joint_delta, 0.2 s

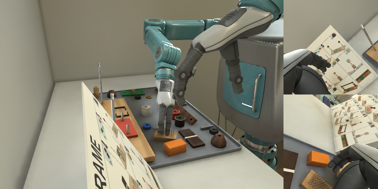R joints 104 15 -102 101 70 -46 34, 480 78 61, 0 0 -100, 47 88 0, 64, tips 15 7 124, 21 87 126, 4 86 125. L joints 130 70 -93 119 82 -82 50, 502 306 257, 0 0 -100, -100 0 0, 96, tips 15 12 123, 21 -106 124, 4 -106 125. Torso joints 211. Base. Camera 709 595 384, -26 -89 -37, -96 28 -1

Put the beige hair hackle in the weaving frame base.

R498500499500500501498499t500500500i500500499m500500500 B500500500
